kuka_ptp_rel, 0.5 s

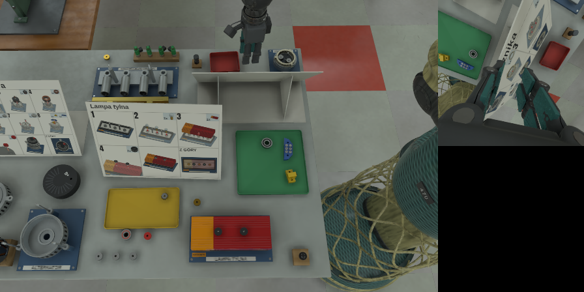R joints 162 5 -41 121 12 -42 -39, 492 -552 319, 1 0 -100, -17 -99 0, 32. Torso joints 705. Base. Camera 789 74 1146, -12 -39 -91, -95 31 0

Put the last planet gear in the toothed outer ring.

PTP_REL {A1 -5.19, A2 -3.15, A3 9.31, A4 -6.90, A5 2.41, A6 -3.27, A7 2.08}
